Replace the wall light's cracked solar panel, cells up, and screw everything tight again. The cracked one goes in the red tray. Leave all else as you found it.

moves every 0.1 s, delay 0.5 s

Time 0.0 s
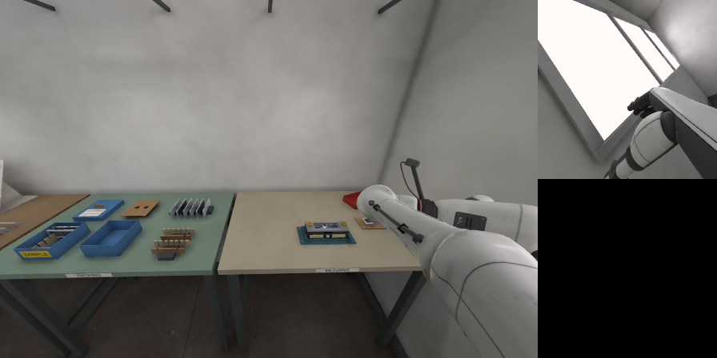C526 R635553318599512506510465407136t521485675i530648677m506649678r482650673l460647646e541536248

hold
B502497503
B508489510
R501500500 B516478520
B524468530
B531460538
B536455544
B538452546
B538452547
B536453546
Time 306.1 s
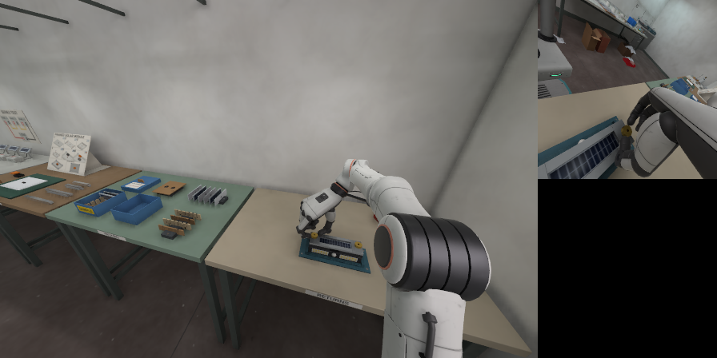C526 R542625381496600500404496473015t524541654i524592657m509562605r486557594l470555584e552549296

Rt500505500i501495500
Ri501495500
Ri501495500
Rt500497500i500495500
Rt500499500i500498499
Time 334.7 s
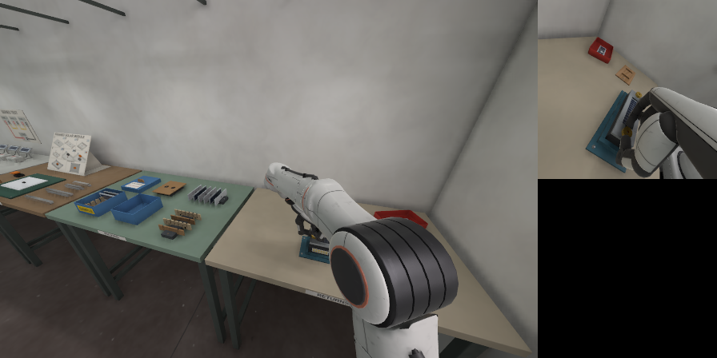C526 R544625380505600498599495491011t524542654i526586657m509564589r487560579l469559572e534541279

R501499499502461501500r500501505l500501504
R501499499501468501500m500501504r500501505
R501498499501475501500r500501505l501501504
R501498500502479501500
R501499500502480501500r500499502l501499501
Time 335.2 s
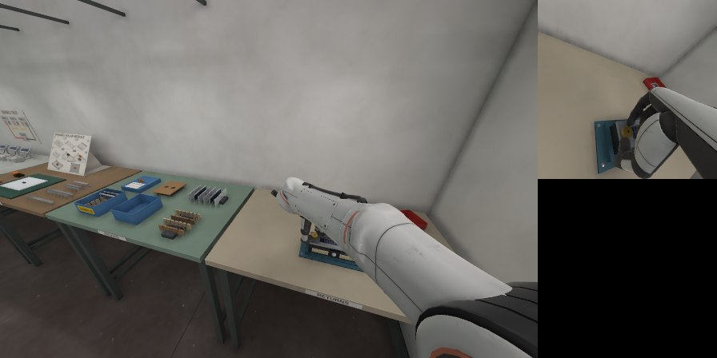C526 R544626381505600501570496571015t524540655i525592656m509561600r486557587l469556579e542536253

R501499500501480501500l500499501
R501499500500480501500
R501499500500481501500
R501499500501481501500
R501499500501481501500
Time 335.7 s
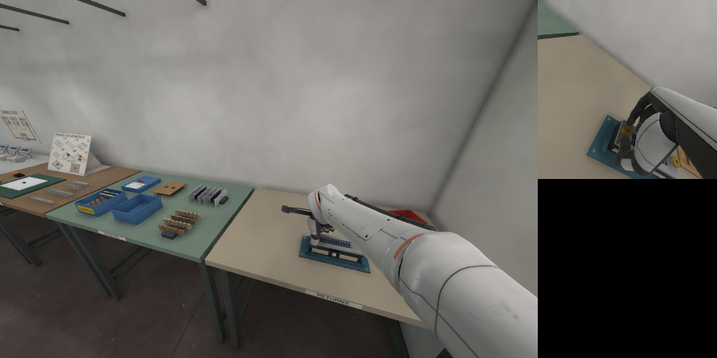C526 R544626381503600504525496597015t524541655i525593656m509562605r486558593l470557583e542537246

R500499500500481501500
R500499501500480501500
R500499501500477501500
R500499500500474501500
R500499500500474501500
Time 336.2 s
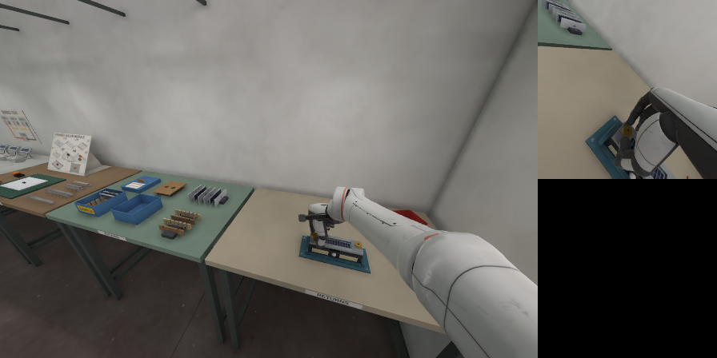C526 R544626381501600504488496599015t524541655i525593656m509562605r486557594l469556584e541536248

R500500501500471501500
R500500501499465501500
R500500500499460501500
R500500500499456501500
R499500500498454501500
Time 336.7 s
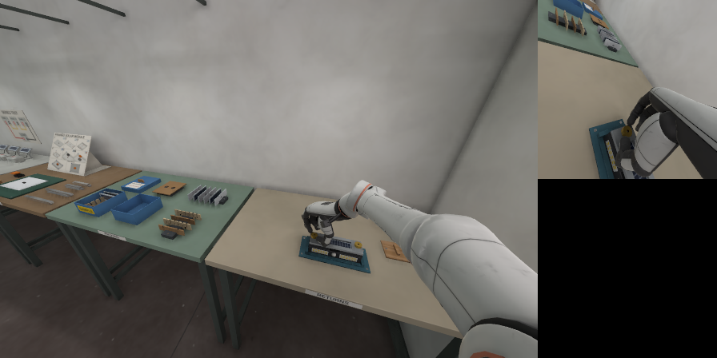C526 R543625381499600505443496582015t524541655i525593656m509562605r486557594l469556584e543537258

R499500500498454500500
R499500499498454500500
R499500499497468501500
hold
R500499499498498500500
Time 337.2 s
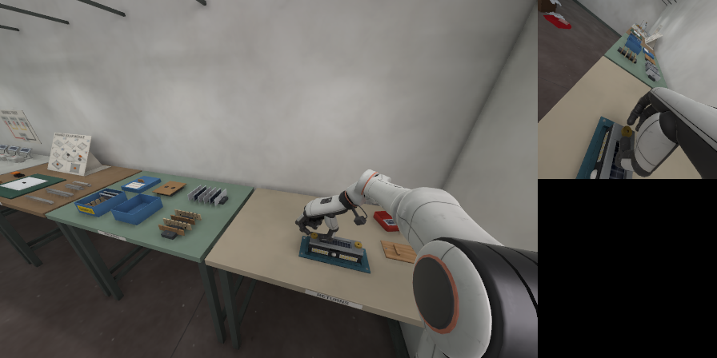C526 R542625381497600504404496528015t524541655i525593656m509562605r486557594l469556584e550542281

hold
Ri500499500
Rt500505500i500495500
hold
Ri500495500
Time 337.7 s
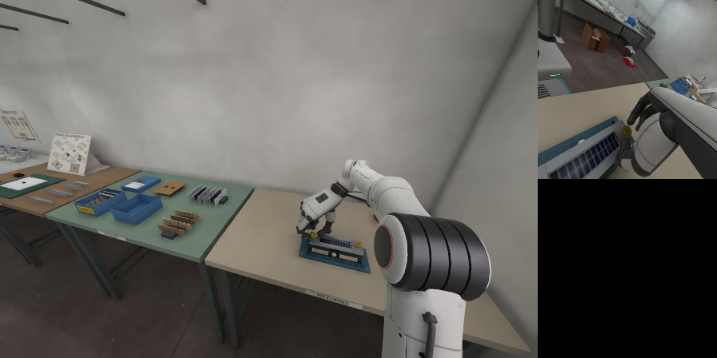C526 R542625381496600500404496473015t524541655i525593656m509562605r486557594l469556584e552549296

Rt500498500i500495500
Ri500495500
Rt500499499i500499499l501500500
Rt501504498i501497497m500500498r500500498l501500498
Rt501508497i501494496m500499495r500500496l501501496
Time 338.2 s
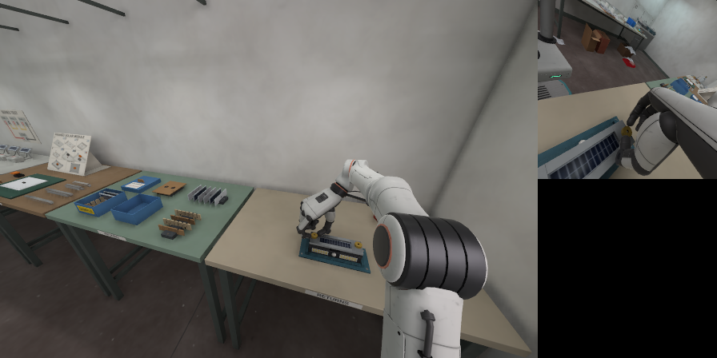C526 R542625381496600500404496474009t524544655i525588656m509562605r486557594l469556584e552549296

Rt501508497i501492496r500500496
R501499499t501508498i501492497m500500495r500500496l501501496
R501499499500505500500m500500495r500500496l501501497
R502499499500513500500r500501496l501501497
R502500499500524500500t501508497i501492497m500500496r500501496l500501497
R502500499501533500500m500500496r500501496l500500497
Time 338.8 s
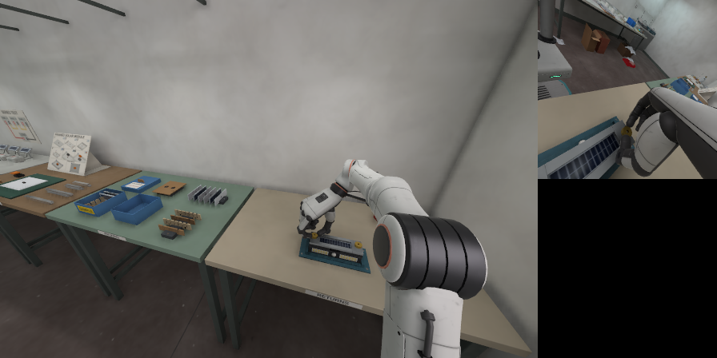C526 R542625381496600500404496474007t524545654i525585655m509561602r486557591l470556581e552549296

R502500499501538500500m500500496r500501496l500501497
R502500499501539500500m500500496r500501496l500501497
R502499499502540500500
R502499498502539499500m500502498r499502498l500501498
R502500498502538499500
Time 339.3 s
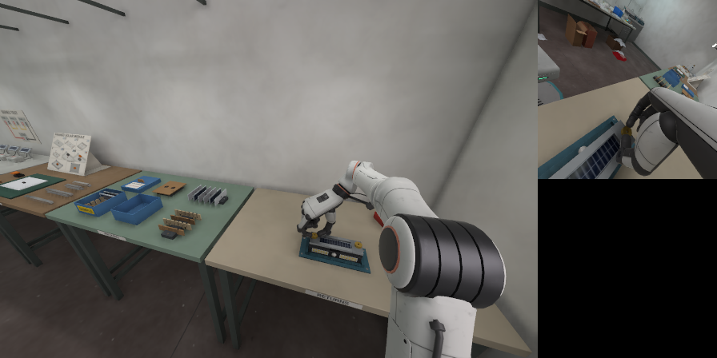C526 R542625381496600500400496500006t524546654i525585656m509561595r486558585l470558576e552544287

R501500498502536499500
R501500498502533500500m500501499r500502499
R501500498502528500500
R501500498501525499500
R501500499501523499500
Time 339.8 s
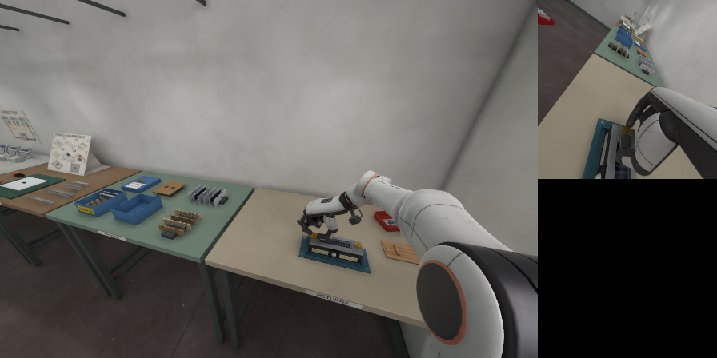C526 R543625382498600502425497567007t524546654i525585656m509563590r486559580l469559573e545537264

R501500499501521499500
R501500498500520499500
R501500498500520499500
R501500499500519499500
R500500499500519500500
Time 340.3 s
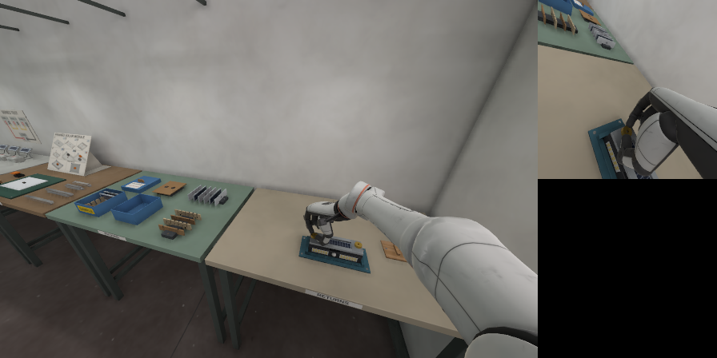C526 R543625381499600504472496596007t523546654i525585656m509564589r486561579l469560572e542536250

R500501499500520500500
R500501498500521499500
R500501499500523499500
R500501499500524500500t505508497
R500501499500524500500
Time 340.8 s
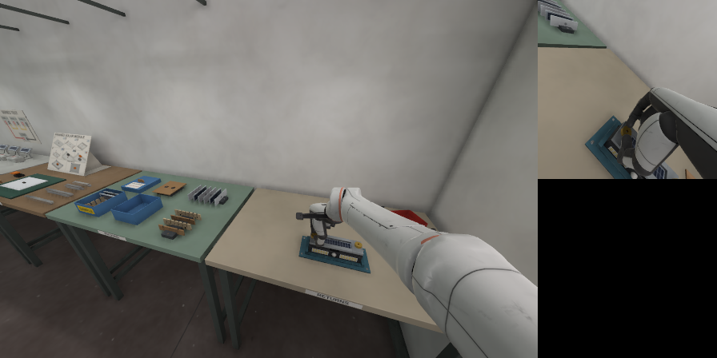C526 R544625381501600504509496600007t522546654i525585656m509564589r486561579l469560572e542537246

R499501499500524499500
R499501500499524499500
R499502500499525500500
R499502500499522500500
R499502500499514500500t506510496i501495499
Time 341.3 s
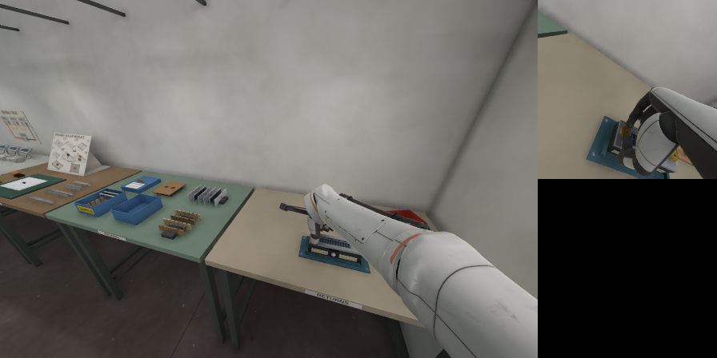C526 R544625381503600504548495588007t521545654i526584655m509564589r486561579l469560572e542536248

hold
hold
R500500500500500500500
hold
hold
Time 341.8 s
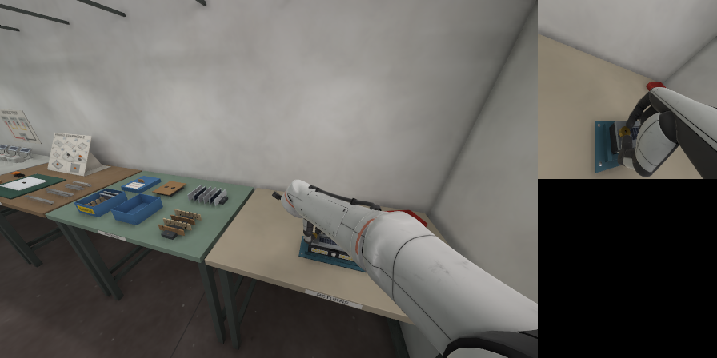C526 R544625380504600504580494559007t521545654i526583655m509564589r486561579l469560572e541537257

hold
R501500500500500500500
hold
R500500500
hold
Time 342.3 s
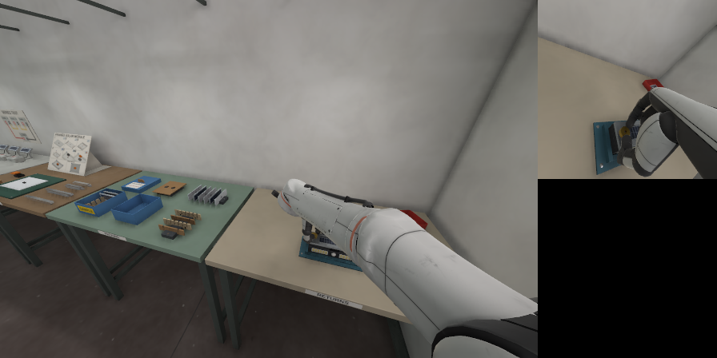C526 R544624380505600504580493559007t522545654i526583656m509564589r486561579l469560572e541536257

Rt505509496i500495498
Rt502504498i500498499
Rt500499500i501500500
Ri500501500
Rt500498500i500502500
Rt500497500i499503500r501500500l499500500
Rt500495500i499505500
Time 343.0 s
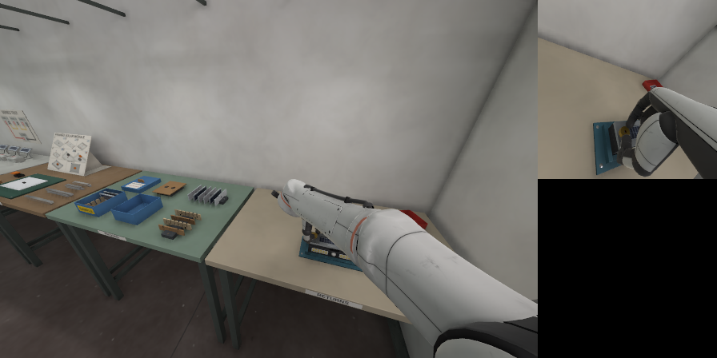C526 R544624380505600505580493560007t523545654i526583656m509564589r486561579l469560572e541536257

Rt501494500i499508500m500498507r501496504l500498505
Rt501497500m500499508r500495506l501498504
Rm500499508r499498509l501498506
Rt501501501i500502501m499500509r499499506l502497505
Rm499499508l502497505
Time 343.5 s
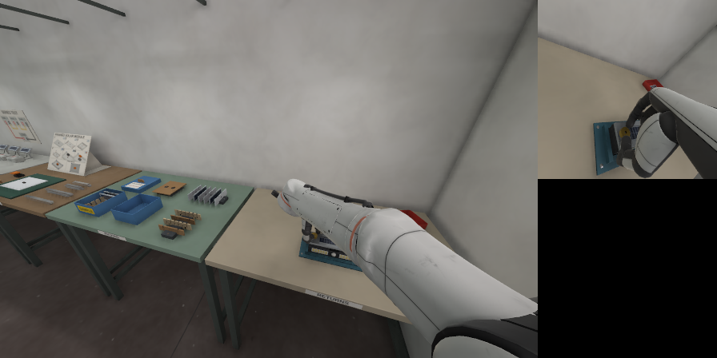C526 R544624380505600504580493559014t522540654i525588656m509564589r487561580l468560572e541536257

Rr500500503l501498504
Ri499500500r500500503
Rm500500501r500500503l500500502
Rr499500503l500501502
R500495500499501500500
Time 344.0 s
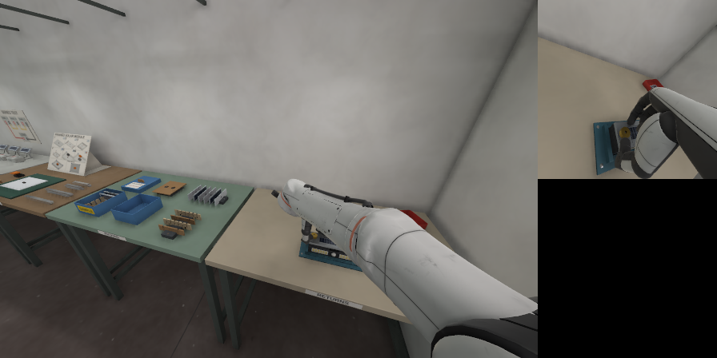C526 R544624380505600504580493559018t524539655i525594657m509562603r486557589l470555580e541536257

R500488500498501500500t500499500i500501500
R500479500499497500500t499494500i499506500
R500471499501493499500t496489508i498512508
R500469498503489498500t496487515i498516518
R500472498505486497500t499486519i499512518
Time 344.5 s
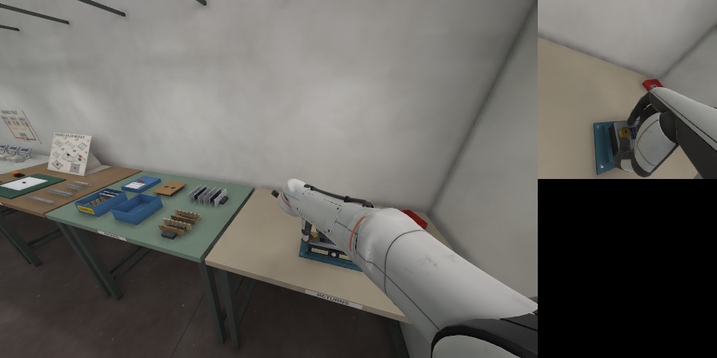C526 R544624380505600504581494559017t524539655i524594657m509561605r486557593l470555584e541537257

R501476498505485497500t502487513i499513512
R500478498505484497500t501491506
R500479498506483497500
R500480497506483497500t501497501i500501500
R501480497505484497500t502497501
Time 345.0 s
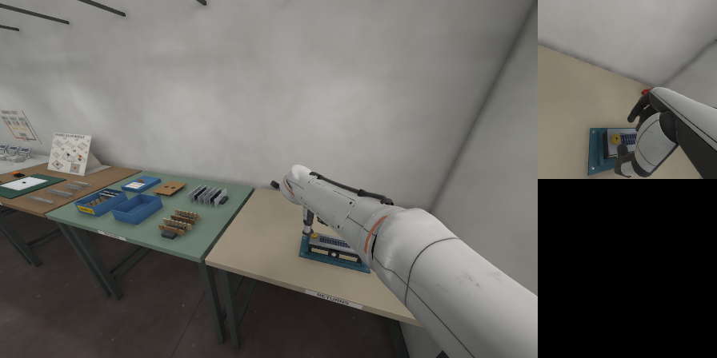C526 R544610380507599507570489570041t520524670i522612674m508561605r486557594l470555584e542536249

R501479498505484498500t499498500
R501479498505485498500t498499500
R501478498505486498500
R500481499504489498500
R501484499503493499500
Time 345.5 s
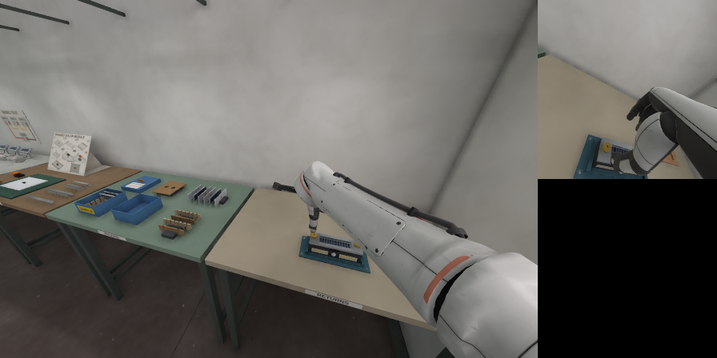C526 R544599380510598519544478587055t523514677i521619678m508561605r486557594l470555584e545538235

R501490499501496500500
hold
hold
hold
R500500500
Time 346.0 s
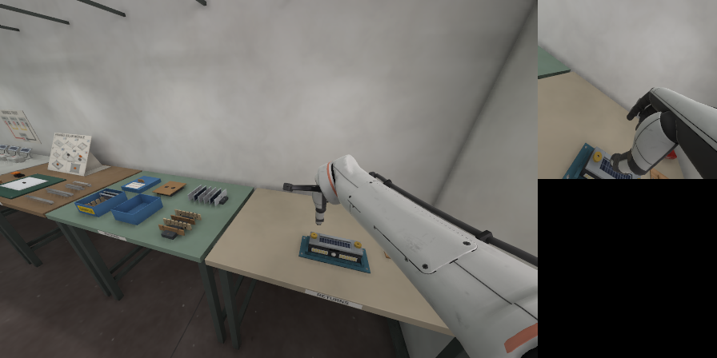C526 R544588380508595529521470593056t521513677i521620678m508561605r486557594l470555584e544540228

hold
R500500501
hold
hold
hold
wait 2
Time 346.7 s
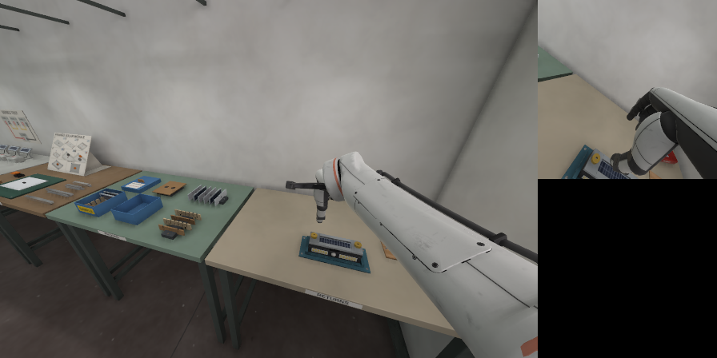C526 R544588380508596528521471593056t521513677i521620678m508561605r486557594l470555584e543540228

hold
hold
hold
hold
hold
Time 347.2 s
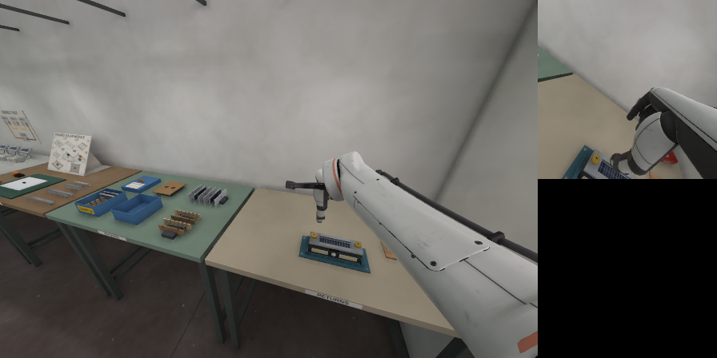C526 R544588380508596528521471593056t521513677i521620678m508561605r486557594l470555584e543540228

hold
hold
hold
hold
hold
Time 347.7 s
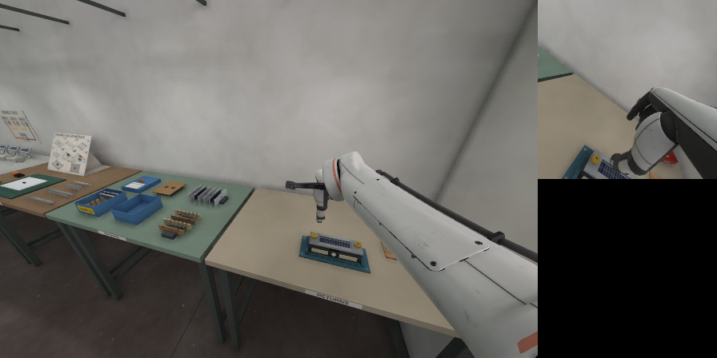C526 R544588380508596528521471593056t521513677i521620678m508561605r486557594l470555584e543540228

done
